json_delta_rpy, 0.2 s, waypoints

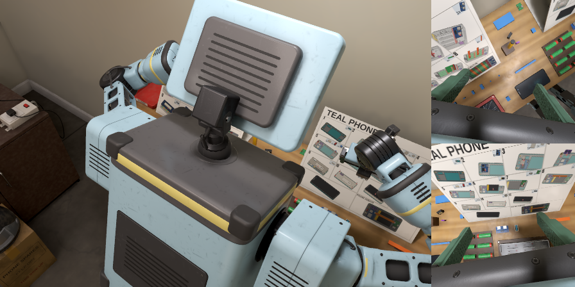R 431 -260 283, 50 5 -86, 9 -100 -1, 110. L 427 216 283, 25 -24 -94, -71 -71 -1, 110. Base. Camera -305 -291 1075, 53 40 -75, 59 -81 -1

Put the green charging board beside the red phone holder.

{"right": {"position": {"x": 2.3, "y": -18.4, "z": -8.0}, "rotation": {"roll": 0.0, "pitch": 0.0, "yaw": -0.5}, "grip": 0.64}, "left": {"position": {"x": 5.6, "y": -17.7, "z": -7.1}, "rotation": {"roll": 0.4, "pitch": -1.8, "yaw": -3.5}, "grip": 0.64}, "base": {"forward": 0.1, "left": -0.2, "turn_left": 0.0}}
